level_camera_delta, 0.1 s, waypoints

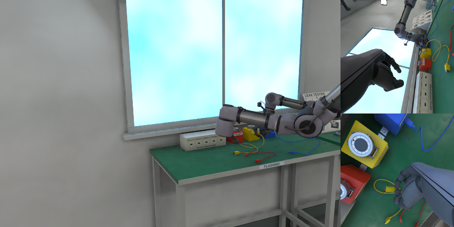R 466 492 1645, -78 58 -25, 57 81 12, 0, tips 14 38 109, 21 51 110, 5 45 63, -12 43 56, -28 40 51. L 254 372 1424, -21 49 85, -67 56 -49, 9, tips 15 -30 125, 22 -64 125, 5 -44 74, -11 -40 66, -27 -38 59. Base. Camera 555, -1 21 98, 100 4 0

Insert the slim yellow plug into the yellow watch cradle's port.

R508508504494507495500t502506497i499494496m500500501r500500501l500500501 L500500500500500500499t500501500i500500500m500500500r500500500l500500500 B500500500
